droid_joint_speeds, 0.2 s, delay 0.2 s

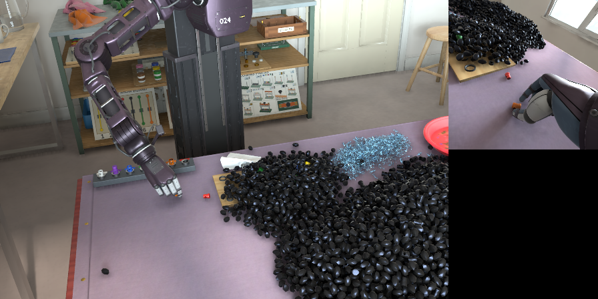R joints 0 69 -32 83 105 -23 -21, 405 -382 15, -2 31 -95, 100 5 0, 9, tips 13 24 105, 13 54 105, 6 37 62, -9 33 55, -18 33 50. Torso joints 664. Base. Camera 1402 -781 733, -76 42 -49, 52 85 -7

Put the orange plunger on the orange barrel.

[0.18, -0.36, 0.28, -0.72, 0.48, -0.83, -0.47, 0.89, 0.000, 0.000, 0.000, 0.000, 0.000, 0.000, 0.000, 0.000, 0.000, 0.000, 0.000, 0.000, 0.000, 0.000, 0.000, 0.000, 0.000, 0.000, 0.00]
